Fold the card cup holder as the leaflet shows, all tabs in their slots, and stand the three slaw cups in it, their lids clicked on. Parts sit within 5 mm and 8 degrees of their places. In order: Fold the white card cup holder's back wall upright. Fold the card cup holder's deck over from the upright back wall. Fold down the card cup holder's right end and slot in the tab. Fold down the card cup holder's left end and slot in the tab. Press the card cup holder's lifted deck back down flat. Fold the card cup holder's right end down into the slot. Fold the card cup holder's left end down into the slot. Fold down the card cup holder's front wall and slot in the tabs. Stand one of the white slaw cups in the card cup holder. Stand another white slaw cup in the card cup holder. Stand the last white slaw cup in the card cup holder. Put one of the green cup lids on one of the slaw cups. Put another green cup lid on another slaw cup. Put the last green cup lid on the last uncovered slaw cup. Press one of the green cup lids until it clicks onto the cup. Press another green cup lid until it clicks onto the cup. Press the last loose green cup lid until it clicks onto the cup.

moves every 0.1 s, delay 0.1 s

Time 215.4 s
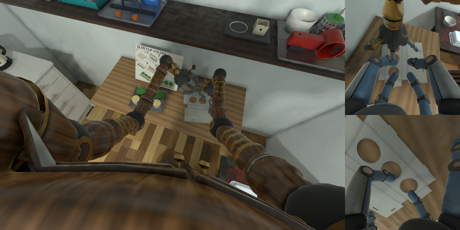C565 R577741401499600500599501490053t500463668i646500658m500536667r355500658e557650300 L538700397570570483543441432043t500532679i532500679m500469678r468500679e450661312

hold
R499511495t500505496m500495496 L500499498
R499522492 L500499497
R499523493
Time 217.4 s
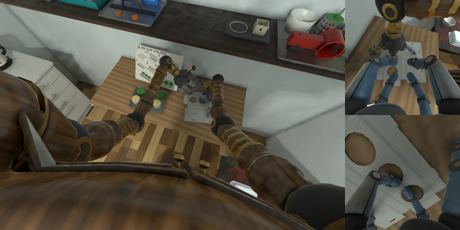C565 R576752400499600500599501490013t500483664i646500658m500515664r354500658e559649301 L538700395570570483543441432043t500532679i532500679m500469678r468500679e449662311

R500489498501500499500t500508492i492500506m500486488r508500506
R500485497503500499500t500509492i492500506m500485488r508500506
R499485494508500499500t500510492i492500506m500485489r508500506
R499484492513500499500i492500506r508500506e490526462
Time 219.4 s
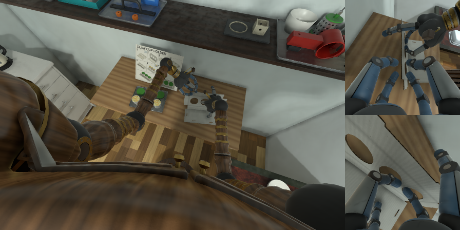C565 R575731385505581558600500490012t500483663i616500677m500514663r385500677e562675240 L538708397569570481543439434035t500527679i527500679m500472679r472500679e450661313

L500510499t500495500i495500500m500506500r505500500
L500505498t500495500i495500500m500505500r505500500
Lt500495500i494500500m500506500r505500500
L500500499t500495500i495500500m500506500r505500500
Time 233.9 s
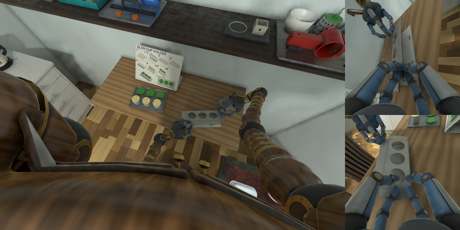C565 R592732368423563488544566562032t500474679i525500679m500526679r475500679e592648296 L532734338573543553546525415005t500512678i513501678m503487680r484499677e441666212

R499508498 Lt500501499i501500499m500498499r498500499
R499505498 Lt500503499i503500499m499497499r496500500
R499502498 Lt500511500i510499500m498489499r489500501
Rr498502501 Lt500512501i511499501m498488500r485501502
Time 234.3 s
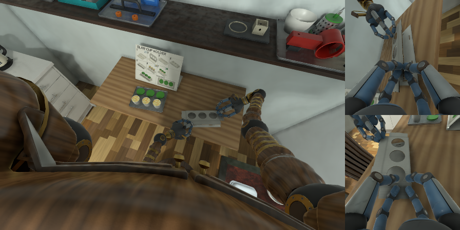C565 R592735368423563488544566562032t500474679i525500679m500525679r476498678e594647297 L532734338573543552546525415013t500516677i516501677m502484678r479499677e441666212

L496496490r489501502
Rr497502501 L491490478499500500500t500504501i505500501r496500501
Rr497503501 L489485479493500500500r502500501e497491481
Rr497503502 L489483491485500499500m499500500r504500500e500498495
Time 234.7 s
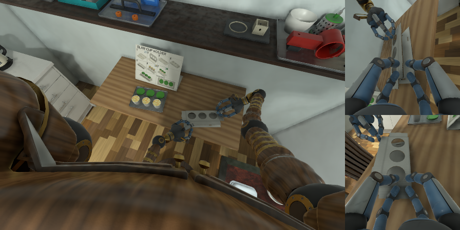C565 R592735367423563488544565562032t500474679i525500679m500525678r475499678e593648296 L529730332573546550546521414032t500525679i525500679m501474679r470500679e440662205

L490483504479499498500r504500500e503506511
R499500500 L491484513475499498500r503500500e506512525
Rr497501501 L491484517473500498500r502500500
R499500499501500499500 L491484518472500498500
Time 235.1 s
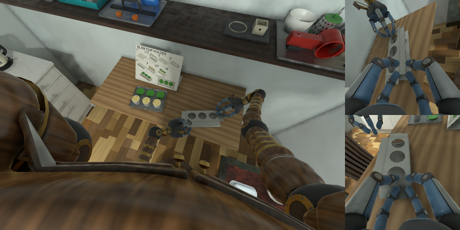C565 R592735368423563488544565562031t500474679i525500679m500525678r474500679e594647297 L526724335575558533548488413031t500525679i525500679m500474679r473500679e443666213

R499500498502500499500 L492484518471500499500
R498499498503500500500 L492484518471500499500
R498499498 L492489525474500498500
R498500498502500500500 L494501538478500499500
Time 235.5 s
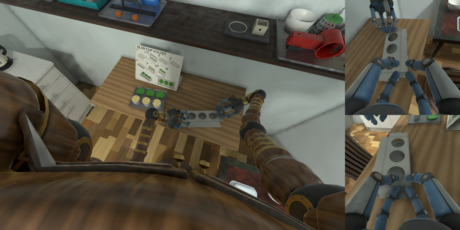C565 R592735367424564490544563563032t500474679i525500679m500525679r474501679e592650295 L523718342576564508548453426031t500525679i525500679m500474679r474500679e446673235

R499500498 L496511548483501499500
R499500498501500501500 L498517549488501499500
L499520542493500500500
L499523527496500501500
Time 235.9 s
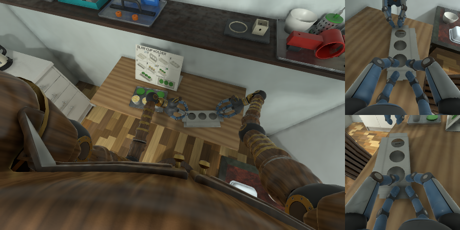C565 R592736367423564491544563564031t500474679i525500679m500525678r474500679e592650293 L522726362577563495546439436031t500525679i525500679m500474679r474500679e446676263

L499524513
Rr499501500 L499520503
R498499498 L499514499
L499507498500499500500
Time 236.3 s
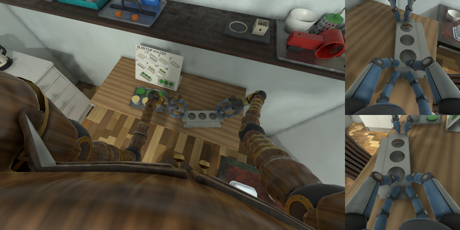C565 R592735367423564491544563564032t500474679i525500679m500525678r474501679e591651293 L522734365577564494546438437031t500525679i525500679m500474679r474500679e446675268

Rr499500501
Rm499501501
hold
R499499499m499502501r499500501 L500499499
R499498499e498504502 Le500504503
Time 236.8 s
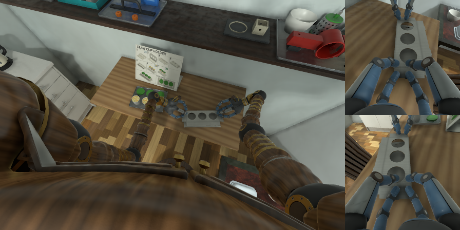C565 R592735367423563491544563564031t500474679i525500679m500525679r474500679e592650293 L522735365577564494547438438031t500525679i525500679m500474679r474500679e446675268

Re495511500 Le500510502
Re495516499 Le500514502
R498499499r498500500e497516499 Le500514502
Re498513500 Le500512503
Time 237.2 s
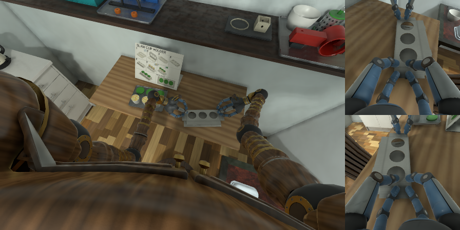C565 R592730367424564491544562564032t500474679i525500679m500525679r475500679e589653292 L522730365577564494547438437031t500525679i525500679m500474679r474500679e446675267

R499500498
R499500498e502502503 Le500504504
hold
Rm499502501r498501501
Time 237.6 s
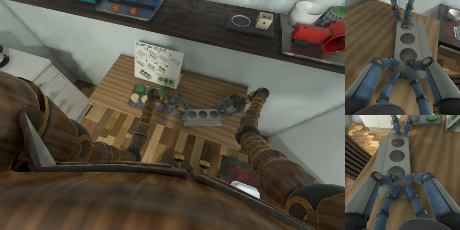C565 R592728367423564491544562564032t500474679i525500679m500525679r474500678e588653291 L522727365577564494547438438031t500525679i525500679m500474679r474500679e446675267

hold
hold
R503499499 L498500501500501500500
R508500500500500499500 L497502501
R511503500m499502501r498501501 L497504500
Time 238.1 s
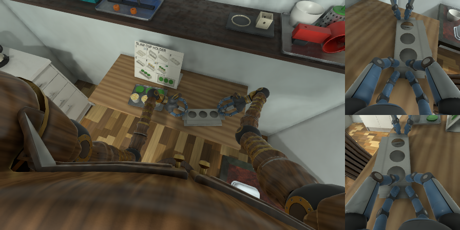C565 R593728367423564491544563564032t500474679i525500679m500526679r474500679e589652292 L521727366577564493546438437031t500525679i525500679m500474679r474500679e446675268

R511506499 L497507499
R506506498 L498508498
R501507497 L500508498
R497507498r499500500 L502507498m499498501
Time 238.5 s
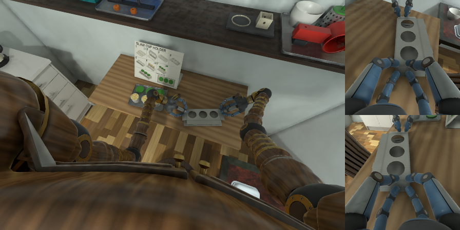C565 R597730367424564491544562564031t500474679i525500679m501525679r473500679e593650294 L520731366577564493546438437030t500525679i525500679m501476678r474500679e446675268

R495505498m498503501r501500500 L503506498
R494503498 L504504498m498497501
R494502498m498504501 L504503499
R495502499502500500500 L504503499502500500500m499496502
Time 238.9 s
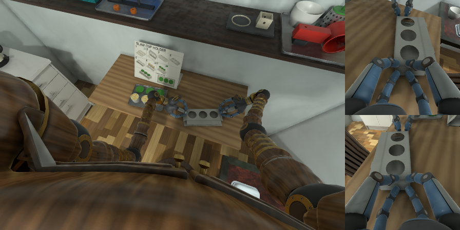C565 R595733366424564491544562564032t500474679i525500679m500526679r474500679e592650293 L522733365577564493546438437030t500525679i525500679m500476678r474500678e446675269

R495503499503500500500m499503501 L503503498503500500500m499496502
R495502498r501499499 L503502498
R495500499 L504500499
R496499499 L504500500
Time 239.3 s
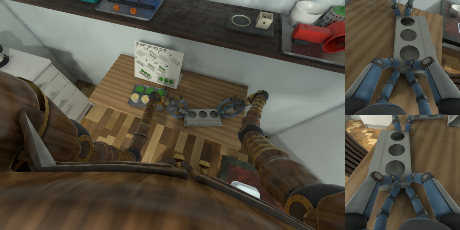C565 R594734366424564492545560566034t500474679i525500679m499528679r475500679e590652292 L524734365577564495547439436032t500525679i525500679m499474679r475500678e446675268

R496499499m501499500 Lm500499500
Rm501498499 L501499499m501500500
Rm502497499 Lm501502499
Lr500501501
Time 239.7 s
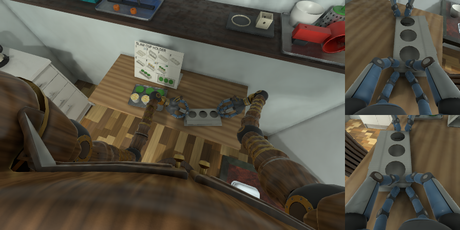C565 R593734366424565492545560566035t500474679i525500679m499528680r474501678e590652291 L524734365576564495547439436034t500525679i525500679m499472680r474499678e446675268

Rm502496499r500499501 L501500499
Lm501502499
R496499499r500498501 L502500499m501502499
R496500499m502496499
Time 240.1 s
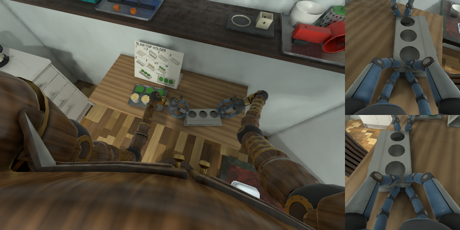C565 R593734366424565492545560566033t500474679i525500679m499527679r474501679e590652291 L524734365576564495547439436032t500525679i525500679m500474679r474500679e446675268

R496501499496500501500 L503501499496500500500m501502500
R496502499492500501500m503496499 L503502499492500500500
R496502498 L502502499
R495501496498500500500 L502502496498500499500
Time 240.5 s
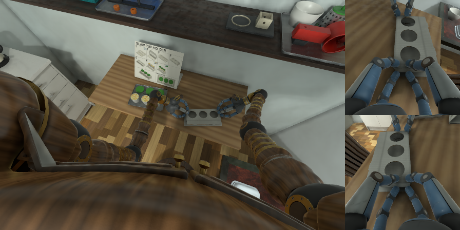C565 R594734367424564488545565562030t500474679i526498679m500524678r474499680e593649295 L524734366576564490547435440030t500525679i525502678m500476678r473500679e446675271

R495501494499500500500i500502500m502499499r501499499 L503502494
R495501493m502500500 L503501493i501497501m501499501
R496501494i500503500r501500499 L503501494m501498501
R496501495m502500500 L502502495
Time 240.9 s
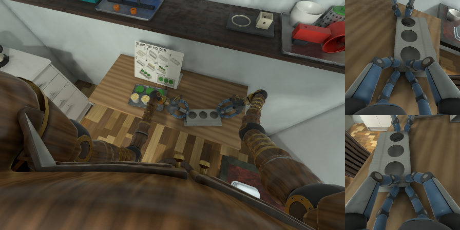C565 R593734365424564488545565561031t500474679i525499678m501525679r474499679e592650294 L525734364577564491547435440030t500525679i526502679m501475679r474500679e447675270

R497501495i500503501 L502502496i500496501
R497502495m501500500r500501500 L501501496m500499501r500500499
Ri500503501 L501501496
Li499495500
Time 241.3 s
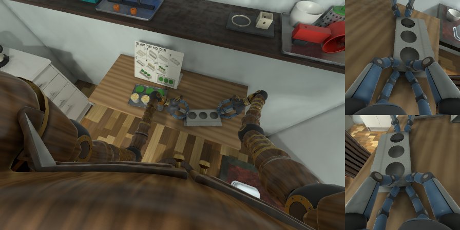C565 R593734365424564489545565561032t500474679i526499679m501526679r475500679e591651293 L525734363577563491547435440032t500525679i527501679m501474680r474500679e447675269

Rm499500500 Lm499500500
hold
Ri500504501 L501502498500501500500m499501499
R497502496504499500500 L501503497504501500500i499495499
R497503496508499500500 L501503497508500500500m500501499
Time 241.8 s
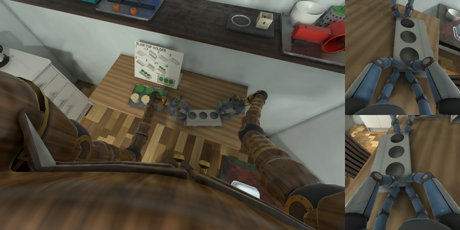C565 R593734364423563490544563563032t500474679i526500679m500526679r475500679e590652291 L525734363577563492546436438032t500525679i526501679m499474679r474500678e447675268

R497504496509500501500 L501504496509500499500i499495499
R498505496508500503500 L500504497508500497500r500500501
R498506497506500504500 L500505498506500496500i497496499
R497506498505500503500i499502500 L501506499506500497500m501501500r500501501
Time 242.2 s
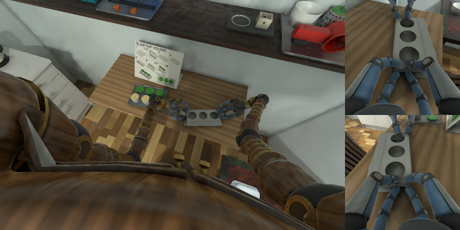C565 R593735365421561499542557571032t500474679i527500680m500525679r475500679e590655288 L525735363579561500544443431031t500525679i528499679m499474678r474499679e447676263

R497506498505500501500 L501505499506500499500i495497499
R496505498505500499500 L502504499506499500500
R496504498504500497500 L502504499504499502500m502499501
R496503498502499496500 L502504499502499504500i494496498
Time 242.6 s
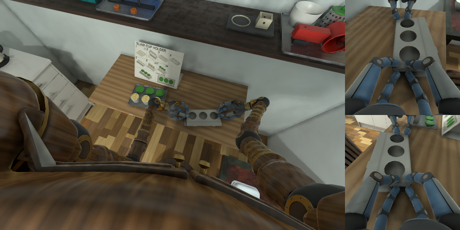C565 R593736365421561504542550575032t500474679i526500679m500525679r475500679e588657285 L525736364579561505544449426031t500526679i528500680m499475679r474500679e447676259

R496504498500499497500i498504499m500501500 L502504500
R497504499499500498500
Li494496498
Rt500500501 Li494495497m502499500
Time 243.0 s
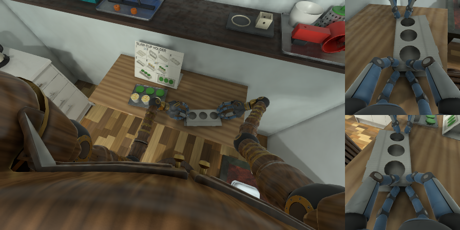C565 R594736365422562504543549576032t500474678i527500679m500526679r475500679e587658285 L525736364578562506545450426032t500526679i527500680m500475679r474500679e447676259

L502504499500500502500i493495497
R497503498499500495500 L501503499500500506500
R498501499499500491500 L500501499499500508500
R500499499497500494500 L497500499496500505500i493495497
R503498499494500500500i497504499 L495498500494500500500m499500500
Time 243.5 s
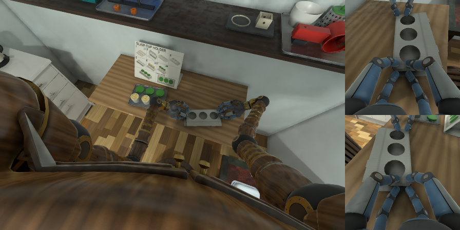C565 R593735365426568504547547575032t500474679i527500679m500526679r475500679e584660283 L525735364574567505548453426032t500526679i527500680m502474679r474500679e447676260

R505496500492500503500i496504499 L493496501493500498500i492496497
R505493500493501503500 L494494500493500497500i493497497
R503494499496501502500i496502499 L496495499495500498500
Ri500498500 Li501501500
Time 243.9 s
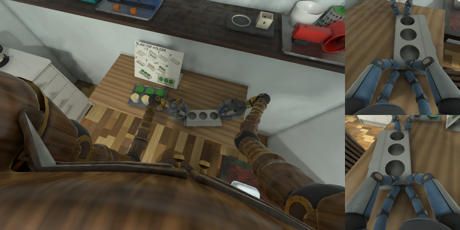C565 R595733364424565498545556570032t500474679i524503679m500526679r475500679e588656286 L522733363576565499546444431032t500525679i520496677m501474679r474500679e446676262

Ri502497500 Li505503502
Li506503502
hold
Li502501501
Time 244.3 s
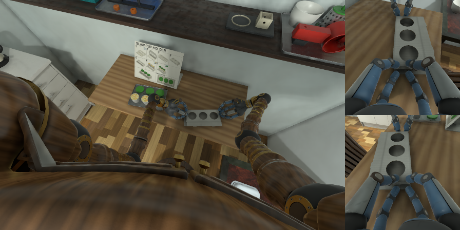C565 R595733364423564497545556569032t500474679i525501678m500526679r475500679e588656287 L522733363576565498546444432032t500525679i524499678m501474679r474500679e446676263

R499499500
R498499500 L499500500
hold
hold
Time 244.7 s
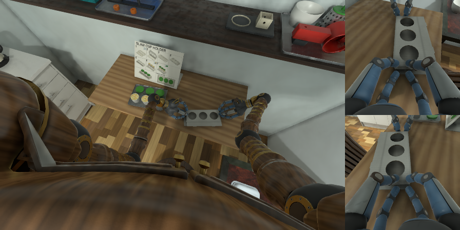C565 R595733364423564497545556569032t500474679i526501678m500526679r475500679e588656287 L522733363576565498546444432032t500525679i526500679m501474679r474500679e446676263

hold
R501487499502500500500t500495499i505499500m500505500r494500500 L497489499502500500500t500506500i505500500m499495500r495500500
R503475498504500500500t500489499i511499500m500510500r489500500 L496479499503499500500t500507500i507500500m499494500r493500500
R503472498503500499500t500484499i516500500m500515500r484500500 L498477499501498500500
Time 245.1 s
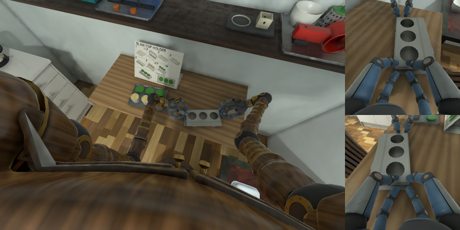C565 R596728364424565499545554571041t500470679i530500678m500530679r470500678e586658284 L521729363576565500547445431040t500530679i529500679m500471679r471500679e446676260

R501474498502500499500t500483500i518500500m500518500r482500500e506504489 L502479500498498500500t500503500
R500474498501500499500t500484500i517500500m500517500r483500500e516505483 L504480502497498500500
R497480495503501498500e509510477 L507483504494496500500m500499500
R491486492508503494500e490517468 L514490505490493500500
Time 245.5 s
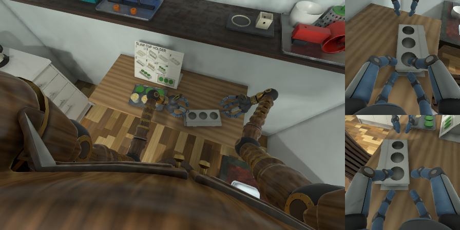C565 R596717364426568502548550572080t500450678i549500678m500549679r451500678e588662277 L523720364576565500550442436045t500533679i533500679m500468679r467500679e446676262

R486490489511505490500 L520494508488491500500
R484492487513506488500 L522496509486489500500
R482496485515507486500 L525497510483487500500
R480498484517508485500 L529496512482486500500
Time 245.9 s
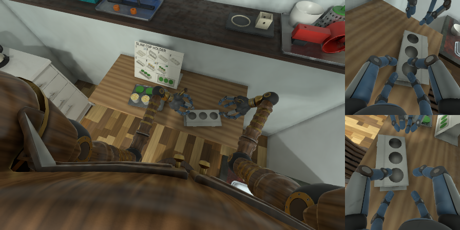C565 R591715359441578522561525575084t500448678i551500678m500551679r448500679e576671256 L534719369576565498559430460046t500533679i533500679m500467679r467500679e448675271

R479499484518508484500 L530496512482486500500
R479500484518508484500 L529497511482486500500
R480500484518508484500 L530500510484487500500
R480500484519508483500 L532503508487489500500
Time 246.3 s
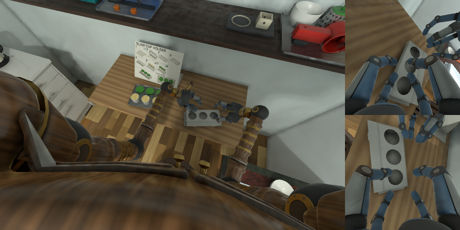C565 R583715354465580548572489569084t500448678i551500678m500551679r448500679e561676228 L547718374576564496564424493046t500533679i533500679m500467679r467500679e450673282

R479500483519508482500 L531506505492493500500
R479500483519509482500 L528509502497497500500
R473501484517508485500 L523510500
R464505485514506488500 L517508499
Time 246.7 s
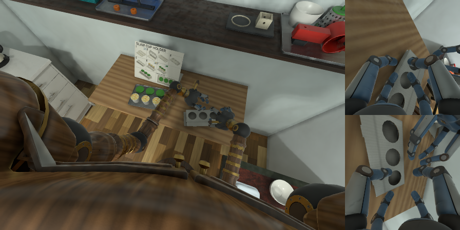C565 R575714348492570571572455553084t500448678i551500678m500551679r448500679e549671199 L560722376576564495565424503046t500533679i533500679m500467679r467500679e454671290

R461508488510504492500 L510505499
R463510492505502496500
R473513495
R485514497
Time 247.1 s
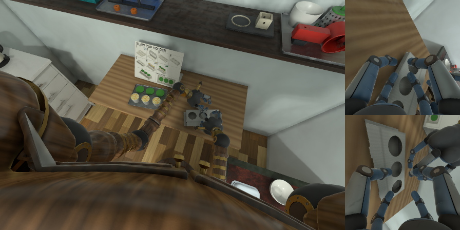C565 R561719345500564577570445546084t500448678i551500678m500551679r448500679e542666189 L563723376577564495564424503046t500533679i533500679m500467679r467500679e455670291

R493511498
hold
hold
hold
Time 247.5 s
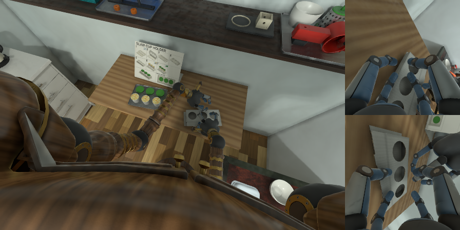C565 R559721345499564577570445546084t500448678i551500678m500551679r448500679e541666188 L563723376577564496564424503046t500533679i533500679m500467679r467500679e455671291

hold
hold
R500500499
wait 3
R501503498 L500504497
R502508497 L501509496
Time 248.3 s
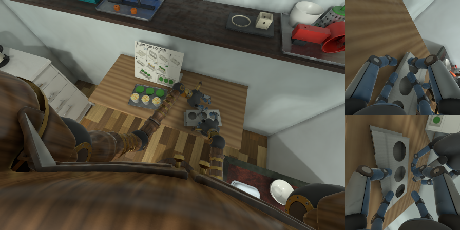C565 R559722344499564577570445546084t500448678i551500678m500551679r448500679e542666188 L563724376576564496564424503046t500533679i533500679m500467679r467500679e455671290

R501512496 L501512496
R500513496 L500512497
R500514496 L499510497
R500516496t500498501 L499507497
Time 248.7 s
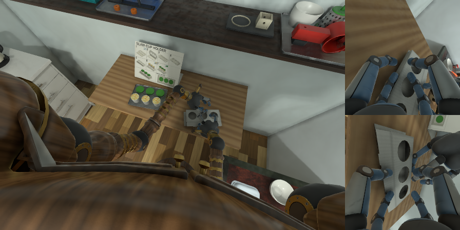C565 R560727344499564577570446546080t500452677i551500678m500551679r450502678e543666188 L563729375577564495564423503046t500533679i533500679m500467679r467500679e455671290

R500516498t500495502r498498501
R500514501t500493503
R500509504t500493503r495497502
R500504506t500494502
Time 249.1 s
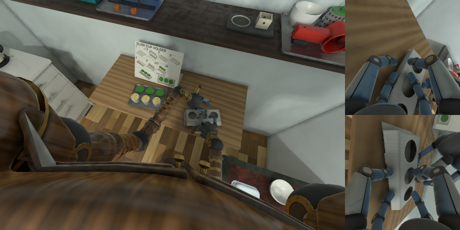C565 R560732344499564576570446546083t500449679i551500678m500551679r450500678e543666189 L563730375577564496564424503046t500533679i533500679m501467679r467500679e455671290

R499502507r496498501
R499501508r496499501
R499500509t500497501 Lm497500500
R499500509r497500501
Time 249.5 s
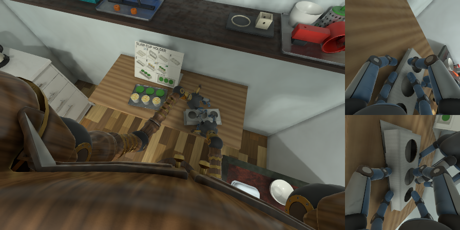C565 R560732346499565576570446547086t500446680i551500678m500551679r448499679e544668192 L563730375576564496564424502046t500533679i533500679m504467679r467500679e455671290

R499500509 Lm494500500
R499500509t500499500 L501501496
R499501509r497501501
R499501509t500500501r497502501 Lm491501500
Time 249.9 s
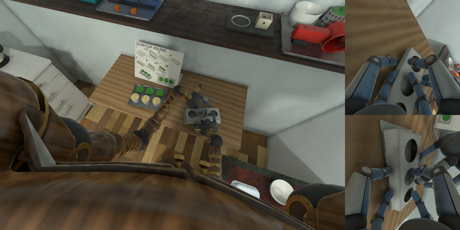C565 R560732348499566575569446548086t500446679i551500678m500551679r448498678e544668194 L563730376576564495565424501046t500533679i533500679m506467679r467500679e455670291

R500501508t500500501
R500501507t500503499i497500499m500497499r502502500 Lm490501500
R500501506t500507498i492500498m500492498r508501498 Lm489501500
Rm500492498r509501498 Lm488501500
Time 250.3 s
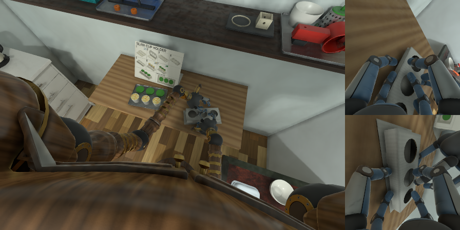C565 R560733350499566575570446547082t500448679i549500677m500549678r448500678e544669195 L563730376576564495565424501046t500533679i533500679m505467679r467500679e455670291

Rm500495499 Lm487501499
Rt500503500i500500501m500500501r505500500 Lm487500499
Rt500502500i503500501m500503501r502501500 Lm486500499
R499498504t500501500i504500501m500504501r501501500 L501501494498499500500m486499500
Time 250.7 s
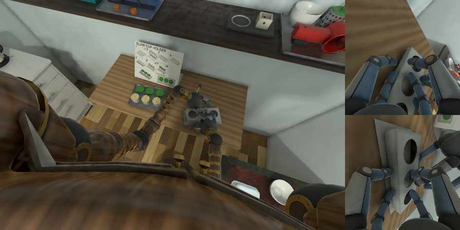C565 R560733350499565576570446547077t500449679i545500677m500545678r451499678e544669195 L563730376576565496565424501045t500533679i533500679m503468678r467500679e455670291

R499498506i504500501m500504501r500501500 Lm486499500
Lm485499500
Rt500501500i502500501m500502501r500501501
Rm500502500 Lm484498500
Ri502500500r499502501
